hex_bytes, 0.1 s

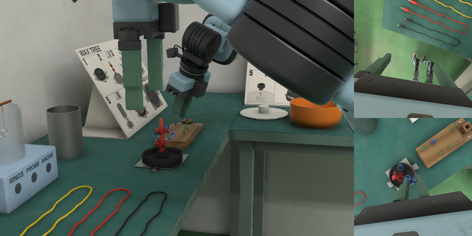R -3 298 1157, -28 92 29, 61 -6 79, 21. L -44 124 617, 0 100 0, 17 0 99, 110. Base. Camera 416, -1 26 97, 100 2 0

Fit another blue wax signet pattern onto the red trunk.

77673D7F47B58F58FDD79800800800800800800000800800800
